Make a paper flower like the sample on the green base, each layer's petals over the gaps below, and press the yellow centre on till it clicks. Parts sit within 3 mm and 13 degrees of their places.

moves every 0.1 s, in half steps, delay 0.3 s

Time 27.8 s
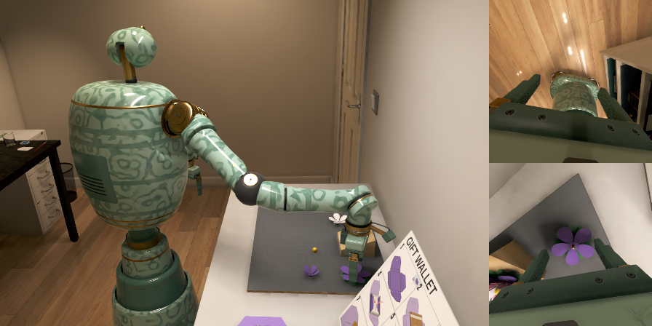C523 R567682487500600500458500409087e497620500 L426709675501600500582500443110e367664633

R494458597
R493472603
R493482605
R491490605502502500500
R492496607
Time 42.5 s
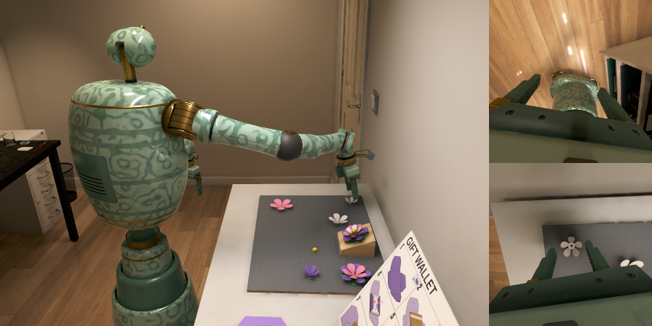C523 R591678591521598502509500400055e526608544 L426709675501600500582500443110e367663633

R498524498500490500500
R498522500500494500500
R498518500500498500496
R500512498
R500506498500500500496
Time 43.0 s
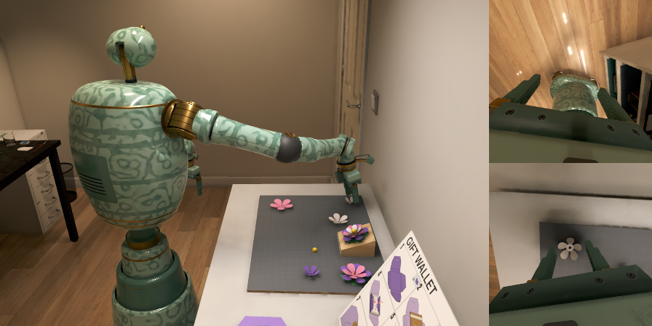C523 R591684590520598504520500402055e525610544 L426709675501600500582500443110e367663633

R500502500
R500500500500500500496
hold
R500498500500500500496
hold
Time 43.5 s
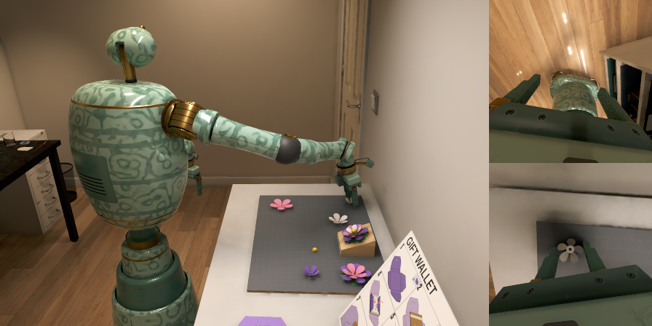C523 R591686590520598504520500402044e525611545 L426709675501600500582500443110e367663633

hold
hold
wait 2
R498486498
R494472491
R484458468500508500500
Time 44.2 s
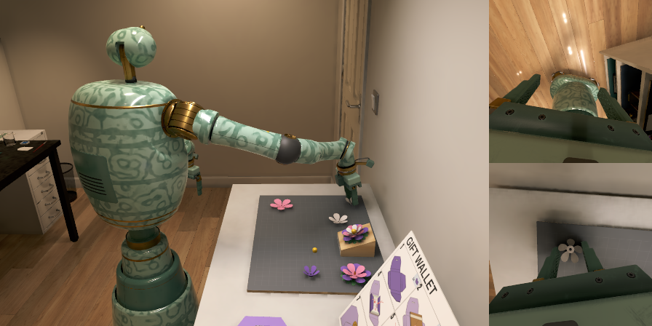C523 R591686590520598504520500402042e525611545 L426709675501600500582500443110e367663633

R471454444500518500500
R462456426500526500500
R458464414500530502500
R459472410500532502500
R462476407500534502500
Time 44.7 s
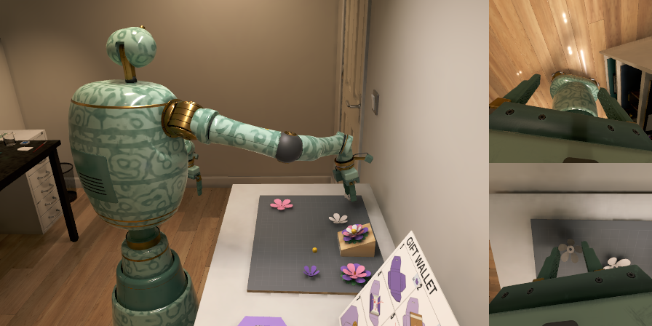C523 R587677582521598503511500401042e525605535 L426709675501600500582500443110e367663633

R464480405500536502500
R466484405500536502500
R470486406500534502500
R472488405500534502500e470450461
R474492405500534500500e466456462
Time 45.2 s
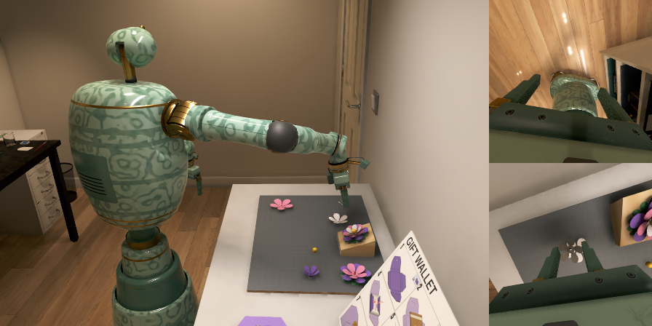C523 R576670556521598496477501403042e517586512 L426709675501600500582500443110e367663633

R478494406500534500500e470462469
R480494404498534502500e473462476
R484496401498534502500
R486500401500534500500
R490502400500534500500
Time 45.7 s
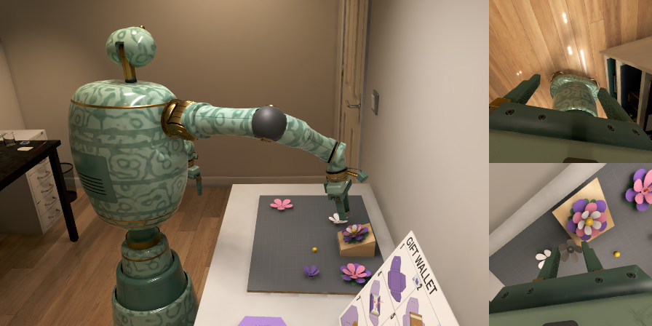C523 R570668531518598490448501414042e509574503 L426709675501600500582500443110e366663633

R492506400500534500500
R493510398500534500500
R495518399500532500500
R499524405498528500500
R502532422498522500500
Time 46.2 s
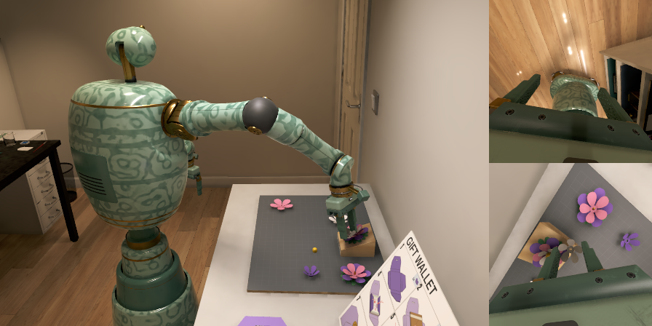C523 R567669506515598486426501432042e505569500 L426709675501600500582500443110e366663633

R502536445500514500500
R500532469
R499524486
R499512496
hold
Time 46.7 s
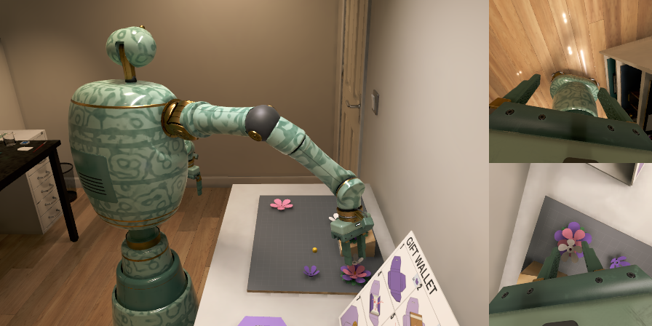C523 R567677486511598483414501448042e507575500 L426709675501600500582500443110e366663633

hold
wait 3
R498500502
hold
hold
hold
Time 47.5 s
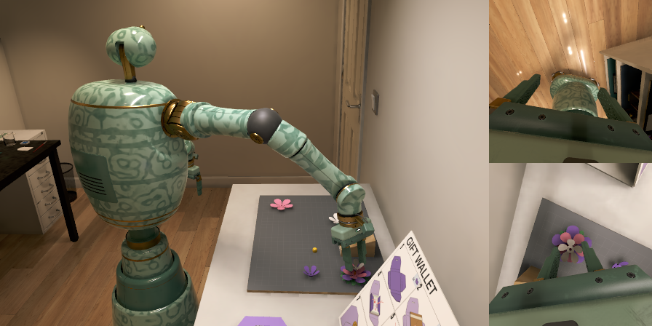C523 R567679485511598483414501448042e507577501 L426709675501600500582500443110e366663633

R499502496500502500500
R499506494
R499510496
R500510500
R500510500
R500510498
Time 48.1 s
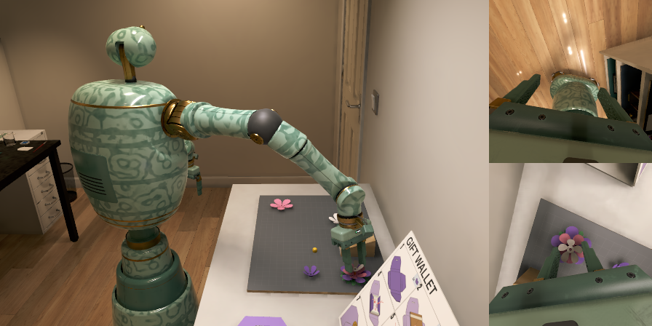C523 R567680485511598483414501449042e508577501 L426709675501600500582500443110e366663633

hold
hold
hold
R498498500500500500511
hold
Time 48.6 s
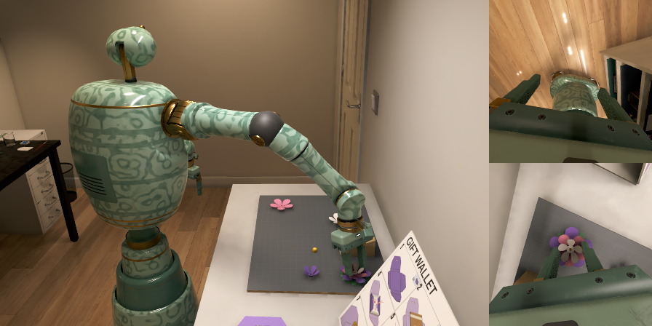C523 R567682485511598483414501449042e509579502 L426709675501600500582500443110e366663633

R500500500
hold
hold
hold
R498484502
R495472507500496500500
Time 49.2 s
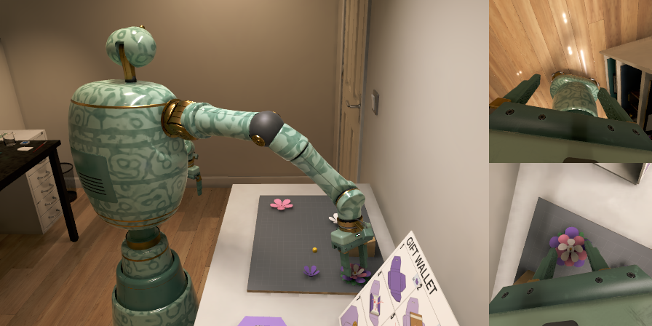C523 R567682485511598483414501449053e509579502 L426709675501600500582500443110e366663633

R486464521500486502500
R474466537503476504471e472468479
R466472549505468503500
R463480554505466503500
R463486554503464504500
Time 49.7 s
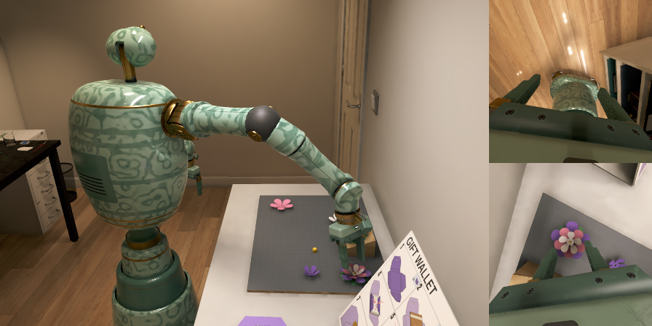C523 R565676489511598484419500441033e505573499 L426709675501600500582500443110e366663633

R463492554503464506500
R464496556505466505500
R463500554503466506500
R464504556503466504500
R466510555503466504500
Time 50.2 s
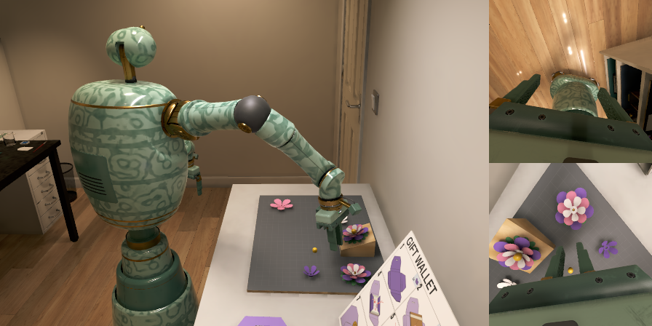C523 R555673503512599491442500418024e499566496 L426709675501600500582500443110e367663633

R468516547503470506500
R472522538503476504500
R482524524500486502500
R490522512500494502500
R497512505
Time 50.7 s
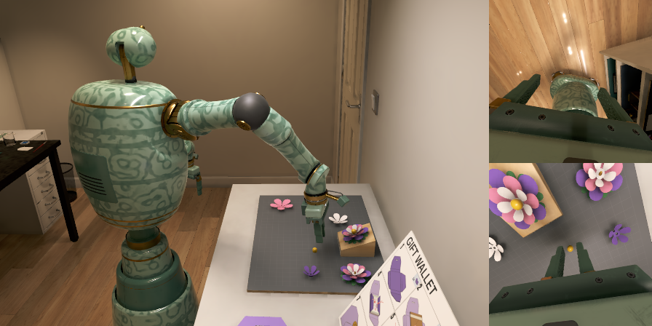C523 R547675515510599496466500406024e499565496 L426709675501600500582500443110e367663633

hold
hold
R498508498
R497518496
R497524496e506516501
R497524496500500498500e506516501
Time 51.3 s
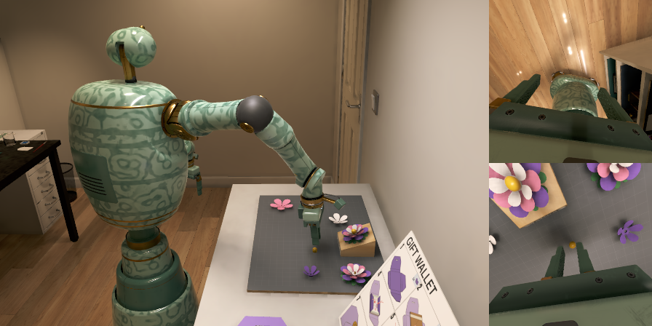C523 R545679518510599497470500405024e501567497 L426709675501600500582500443110e367663633

R498520498
R500516498500500500496
R500512500
R500508500500500500496
hold
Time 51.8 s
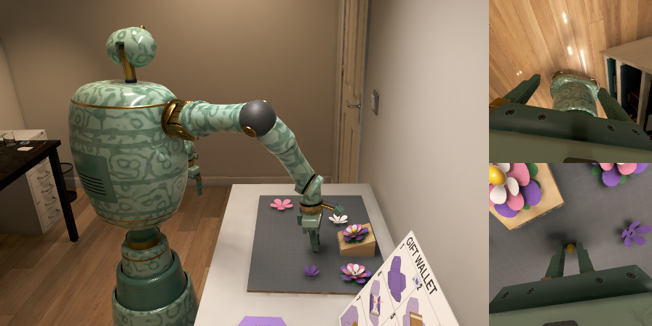C523 R545685517510599497470500405024e503571498 L426709675501600500582500443110e367663633

R500500500500500500496
R500498500
R500498500500500500496
hold
R498500500500500500496
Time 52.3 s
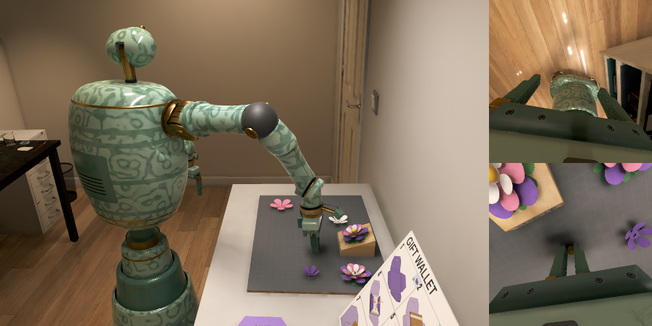C523 R545687517510599497470500405014e504572499 L426709675501600500582500443110e367663633

R498500500500500500505
hold
R500496498
R502484498
R505470493
R518458474
R534452451
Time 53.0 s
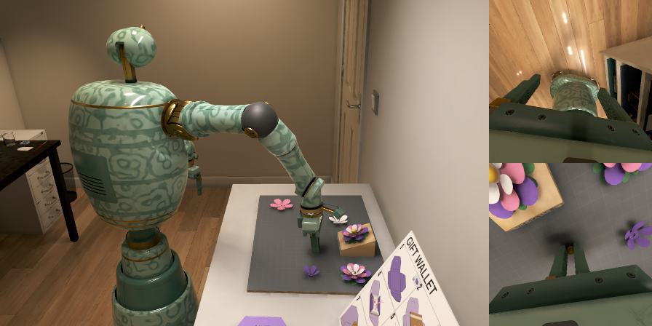C523 R545686517510599497470500405014e504571498 L426709675501600500582500443110e367663633

R548460432
R556474420e489518486
R560488416e498532490
R558498416e510540498
R551506425498500498500
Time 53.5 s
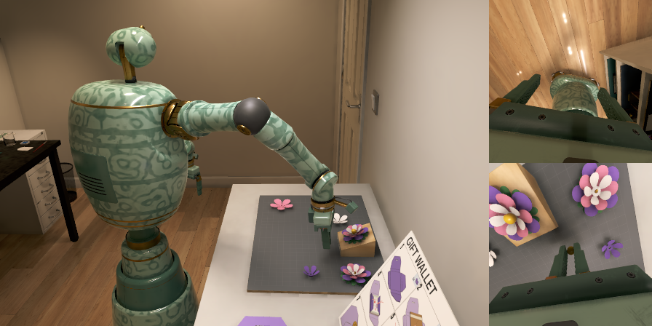C523 R553676506510600497470500405014e500568496 L426709675501600500582500443110e367663633

R544512439
R527516460
R514514477
R506508491
hold
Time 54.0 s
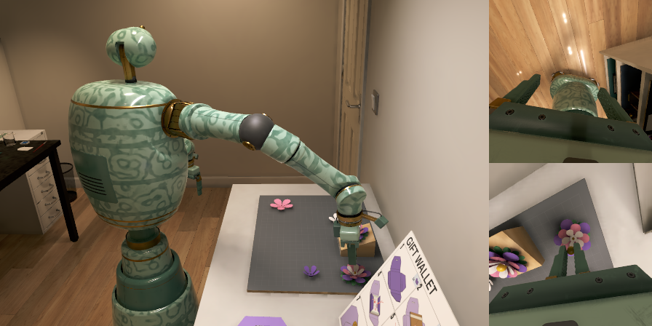C523 R567677487510599497470500405014e502578496 L426709675501600500582500443110e367663633

hold
hold
R500506500
R500512500
R500516502
R500516502
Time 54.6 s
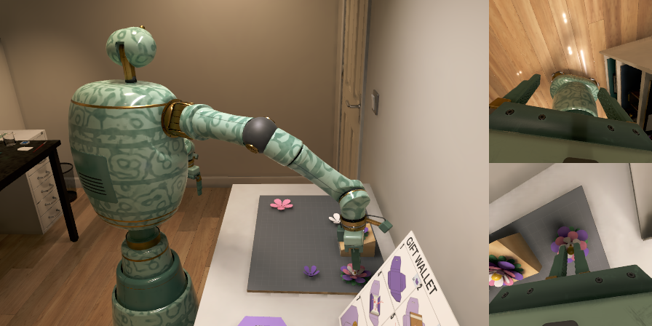C523 R568679485510599497470500405014e505582497 L426709675501600500582500443110e367663633

R500512500
R500506500
R498502500
R498502500
hold
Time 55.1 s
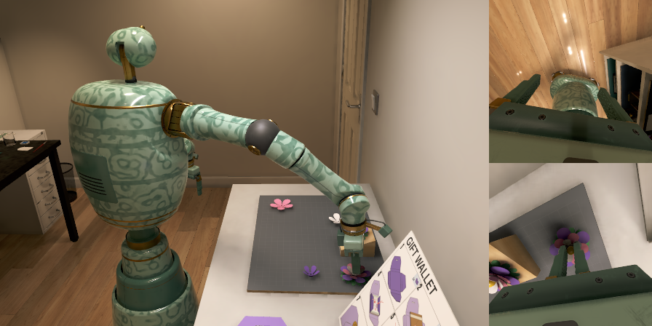C523 R568682485510599496470500405014e506583499 L426709675501600500582500443110e367663633

hold
hold
R500502500500500500510
R500502500500500500506
hold
hold
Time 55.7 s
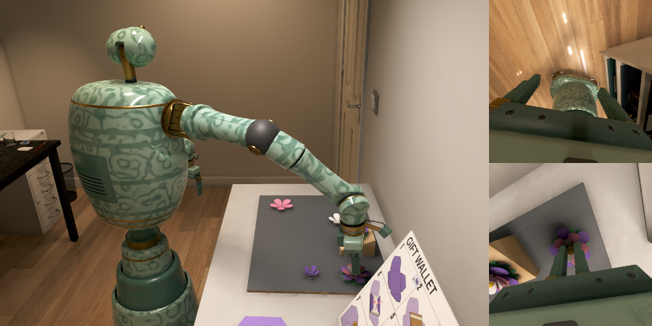C523 R568683485510599496470500405014e506583499 L426709675501600500582500443110e367663633

R498498500
R498492500500500502500
R498488500503500507500
R498490498507500517500
R496494501507500517500
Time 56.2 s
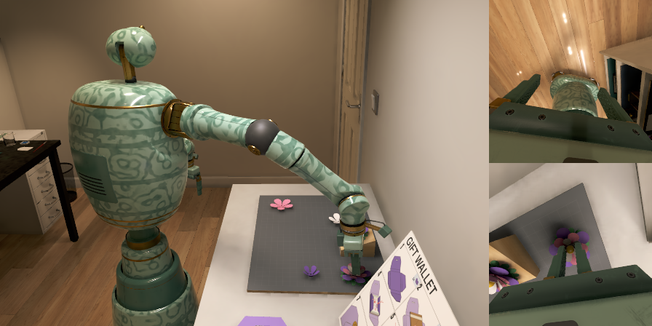C523 R568682485510599496470500405018e506583498 L426709675501600500582500443110e367663633

R498498502
hold
hold
R500498500500500500480
hold
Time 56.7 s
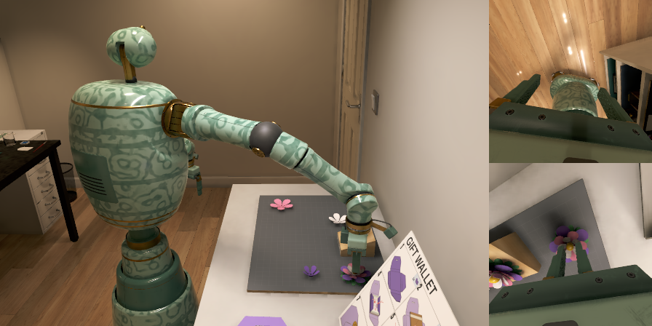C523 R568680485500600500470500405020e508586501 L426709675501600500582500443110e367663633

hold
hold
R498502498
R500508498
R500510500
